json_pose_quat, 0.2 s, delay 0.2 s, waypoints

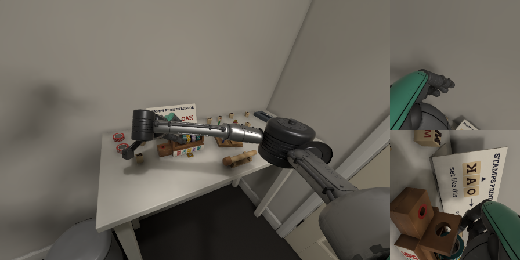R 601 -199 61, 1 -76 -65, 100 1 0, 23, tips 15 20 124, 15 71 125, 7 45 63, -10 42 56, -22 42 51. L 455 80 413, 54 -78 -32, -80 -60 9, 96, tips 15 12 123, 21 -106 124, 4 -106 125, -13 -107 122, -28 -104 102. Base. Head -25 21. Camera 198 -39 386, 73 -40 -55, -41 -91 11
{"right": {"position": [0.601, -0.199, 0.061], "rotation": [0.298, 0.638, 0.646, -0.293], "gripper": 0.023, "thumb": [0.015, 0.020, 0.124], "index": [0.015, 0.071, 0.125], "middle": [0.007, 0.045, 0.063], "ring": [-0.010, 0.042, 0.056], "little": [-0.022, 0.042, 0.051]}, "left": {"position": [0.455, 0.080, 0.413], "rotation": [0.294, 0.736, -0.340, 0.506], "gripper": 0.096, "thumb": [0.015, 0.012, 0.123], "index": [0.021, -0.106, 0.124], "middle": [0.004, -0.106, 0.125], "ring": [-0.013, -0.107, 0.122], "little": [-0.028, -0.104, 0.102]}, "base": [0.000, 0.000, 0.000], "head": [-0.436, 0.358]}

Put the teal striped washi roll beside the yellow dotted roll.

{"right": {"position": [0.601, -0.198, 0.058], "rotation": [0.298, 0.636, 0.650, -0.291], "gripper": 0.008, "thumb": [0.016, 0.032, 0.122], "index": [0.016, 0.061, 0.123], "ring": [-0.011, 0.042, 0.056]}, "left": {"position": [0.455, 0.080, 0.414]}, "base": [0.000, -0.001, 0.000], "head": [-0.438, 0.357]}
